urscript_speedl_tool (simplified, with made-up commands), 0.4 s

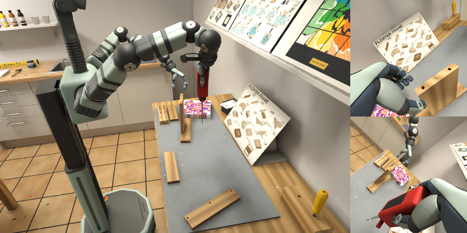R 83 342 801, -3 100 0, 2 0 100, 35, tips 13 13 104, 17 61 105, 3 61 105, -11 60 102. L -10 534 1189, -8 91 -40, -99 -5 10, 42, tips 13 -12 105, 18 -66 105, 4 -67 105, -10 -67 102. Base. Camera 816, -3 53 85, 100 7 0

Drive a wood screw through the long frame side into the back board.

right: speedl(in_tool([0.000, 0.000, 0.000, 0.00, 0.00, 0.00]), a=5)
right: rq_move(191)
right: set_thumb([-0.001, 0.000, 0.002])
right: set_index([0.000, -0.002, -0.002])
right: set_middle([0.000, 0.000, 0.000])
right: set_ring([0.000, 0.000, 0.000])
left: speedl(in_tool([0.018, -0.015, 0.042, -0.05, 0.63, -0.07]), a=5)
left: rq_move(136)
left: set_thumb([0.000, -0.004, 0.000])
left: set_index([0.000, 0.005, 0.000])
left: set_middle([-0.002, 0.001, 0.000])
left: set_ring([0.000, 0.006, 0.000])
set_base([0.000, 0.000, 0.000])
